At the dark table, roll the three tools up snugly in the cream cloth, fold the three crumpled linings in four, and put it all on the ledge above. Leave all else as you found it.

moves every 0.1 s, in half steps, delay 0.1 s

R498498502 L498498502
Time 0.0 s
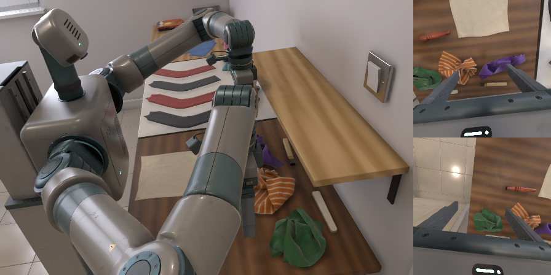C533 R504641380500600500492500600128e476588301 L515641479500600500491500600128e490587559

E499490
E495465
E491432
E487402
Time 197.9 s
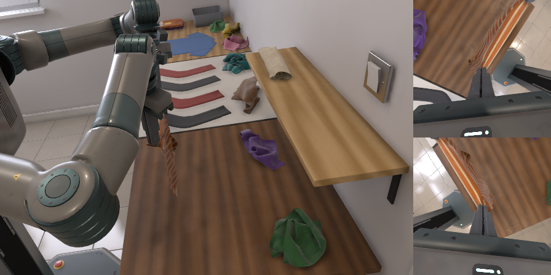C533 R452622429489597521579521442002e442581335 L447622484493597478432479430002e412584569

R476510498496500544500 L476510498498500544500e518498480
R476510498496500544500 L476510498498502544500e520488478
R476510498496500544500 L476510498496502542500e516482483
R474512498496500544500e508512523 L476510498496500542500e516486481
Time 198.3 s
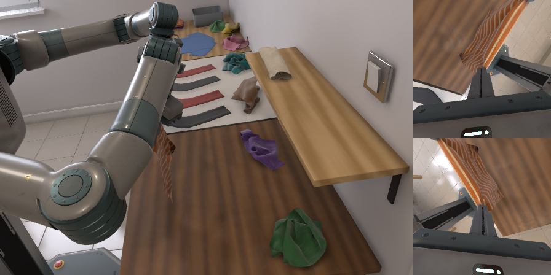C533 R448624429465592519572539442002e443585339 L443624484469592476439461430002e415584566

R476510498496500542500e508502521 L476510498496500542500e518498476
R480508498497500538500e506500519 L478508496497500538500e518496478
R482506496497500532500 L480508496497500534500e518494478
R484506497498500526500 L484506499498500526500e514494483
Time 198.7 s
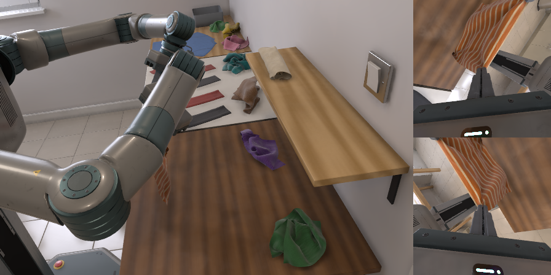C533 R445626428445582517561553441002e444586342 L440626483449582474450447432002e417582563

R486504499498500520500e505504514 L488504499498500520500
hold
hold
L496498500
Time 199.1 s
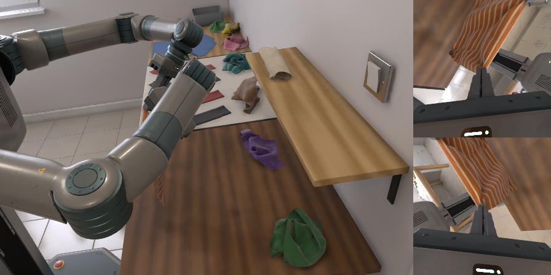C533 R443627428436576516555559440002e445587344 L438626483440575473456441432002e419582561

R498498498
hold
hold
hold
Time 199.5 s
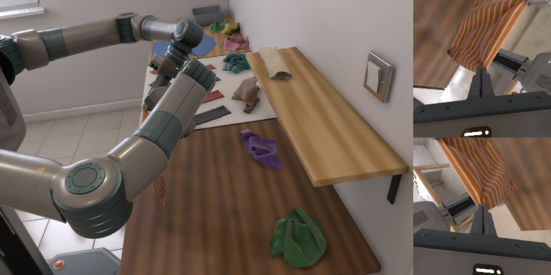C533 R443626428436575516555559440002e445587344 L438626483440575473456441432002e419582561

hold
hold
hold
R494506499 L496506500500500498500
R492516499500500496500 L492516499500500496500
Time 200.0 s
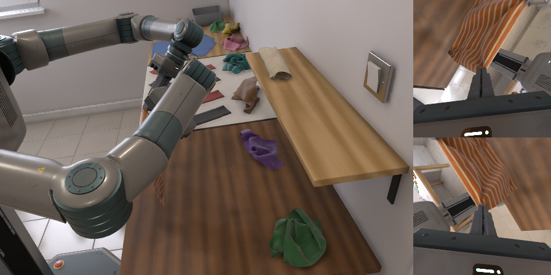C533 R443626428436575516555559440002e445587344 L438626483440575473456441432002e419582561

R490528499501500492500 L490528499503500492500
R492536499501500488500 L490536499503500490500
R496538500501498486500 L494538499501500486500
R502534500501498484500 L504536500501500484500
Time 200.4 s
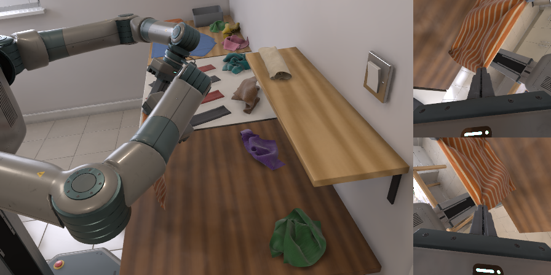C533 R442631428440578516557556440002e444588342 L437631483443578474454444431002e418583562

R520528502502500482500 L520528502502500480500
R538520503502500480500 L538520503502500480500
R556516503502500478500 L556514505502500480500
R568514504502500478500 L568512504502500480500
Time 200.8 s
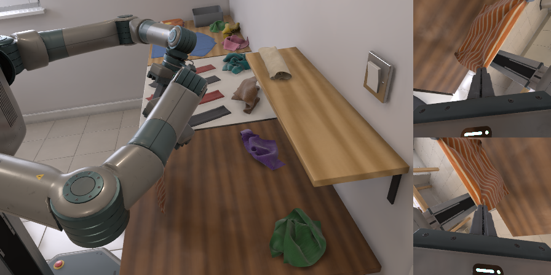C533 R446636429448584517563551441002e444589341 L441636484452584475448449431002e417584564

R570516504502500478500 L570514506502500478500
R564518506502500478500 L564518506502500478500
R558522505502500478500 L558522505502500478500
R552526505502500478500 L552526505502500478500
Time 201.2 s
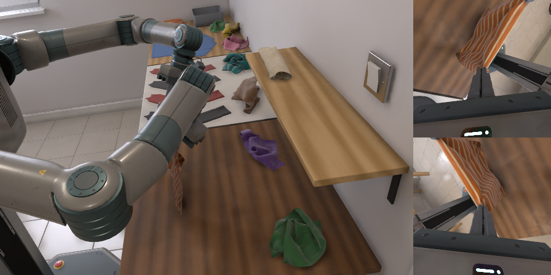C533 R457639430458589518568544442002e444588343 L452639485461589476443456431002e418584562

R550530502502500478500 L550532504502500478500
R550536502502500478500 L550536504502500478500
R548538502502500478500 L548538504502500478500
R548540504502500480500 L548540504502500478500
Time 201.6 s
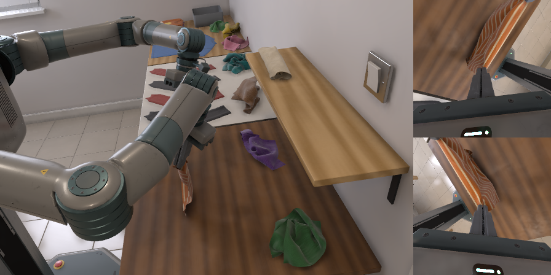C533 R466644430469593519573536442002e445589344 L461644485472593476438464430002e419585561

R548538504502502480500 L548538504502500478500
R548538504502500480500 L548538504504500480500
R548536502502500480500 L548536504504500482500
R548536502502500482500 L548536502502500482500
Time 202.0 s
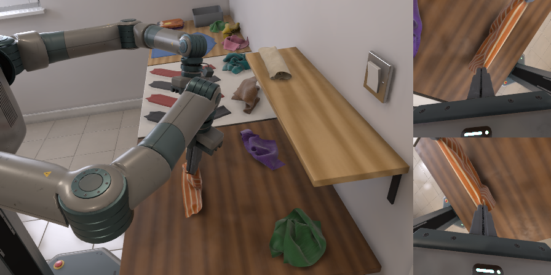C533 R473650431477595520576530442002e444591345 L468650486481596477435471430002e419587560

R548536502502500482500 L548536504502500482500
R548536504502500482500 L548536504502500482500
R548536504500500482500 L548536504502500482500
R546536504499500484500 L548534504502500482500
